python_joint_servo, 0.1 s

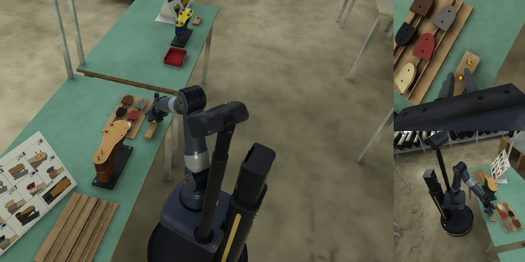R joints 31 24 103 0 25 0, 466 -248 44, 40 -25 -88, -51 -86 1, 25. Torso joints 369. Base. Camera -262 831 1318, 28 -64 -72, -88 -48 8
arm.servo_j([0.548, 0.422, 1.798, -0.005, 0.433, -0.004])
arm.gripper.move(0.025)
torso.move(0.369)
base.move(0.000, 0.000, 0.000)

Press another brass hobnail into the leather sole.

arm.servo_j([0.549, 0.436, 1.807, -0.004, 0.411, -0.006])
